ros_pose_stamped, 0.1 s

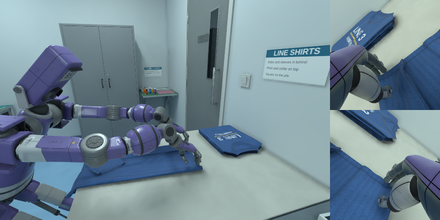R 778 -90 844, 4 0 -100, 100 7 4, 33, tips 17 45 123, 21 93 125, 4 93 125, -13 94 122. L 779 102 845, 4 0 -100, -100 8 -4, 33, tips 18 -45 122, 21 -93 126, 4 -93 125, -12 -93 122. Base. Camera 572 -747 1334, 14 94 -30, 99 -15 -2
right_pose: {position: {x: 0.7778, y: -0.0898, z: 0.8439}, orientation: {x: 0.681, y: 0.732, z: 0.015, w: 0.015}}
right_gripper: {position: 0.0332}
right_thumb: {thumb_x: 0.0172, thumb_y: 0.0452, thumb_z: 0.1228}
right_index: {index_x: 0.0210, index_y: 0.0933, index_z: 0.1253}
right_middle: {middle_x: 0.0037, middle_y: 0.0935, middle_z: 0.1254}
right_ring: {ring_x: -0.0126, ring_y: 0.0939, ring_z: 0.1216}
left_pose: {position: {x: 0.7787, y: 0.1017, z: 0.8452}, orientation: {x: -0.677, y: 0.736, z: -0.015, w: 0.016}}
left_gripper: {position: 0.0332}
left_thumb: {thumb_x: 0.0175, thumb_y: -0.0449, thumb_z: 0.1224}
left_index: {index_x: 0.0212, index_y: -0.0929, index_z: 0.1257}
left_middle: {middle_x: 0.0039, middle_y: -0.0932, middle_z: 0.1252}
left_ring: {ring_x: -0.0122, ring_y: -0.0934, ring_z: 0.1219}
base: {forward: 0.0000, left: 0.0000, turn_left: 0.000}

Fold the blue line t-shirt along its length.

right_pose: {position: {x: 0.7859, y: -0.0873, z: 0.8302}, orientation: {x: 0.678, y: 0.735, z: 0.023, w: 0.023}}
right_thumb: {thumb_x: 0.0171, thumb_y: 0.0453, thumb_z: 0.1228}
right_index: {index_x: 0.0210, index_y: 0.0935, index_z: 0.1260}
right_middle: {middle_x: 0.0038, middle_y: 0.0929, middle_z: 0.1254}
left_pose: {position: {x: 0.7869, y: 0.1021, z: 0.8318}, orientation: {x: -0.675, y: 0.737, z: -0.023, w: 0.024}}
left_gripper: {position: 0.0328}
left_thumb: {thumb_x: 0.0175, thumb_y: -0.0450, thumb_z: 0.1223}
left_index: {index_x: 0.0211, index_y: -0.0931, index_z: 0.1256}
left_middle: {middle_x: 0.0040, middle_y: -0.0931, middle_z: 0.1250}
left_ring: {ring_x: -0.0121, ring_y: -0.0936, ring_z: 0.1218}
base: {forward: 0.0000, left: 0.0001, turn_left: 0.000}
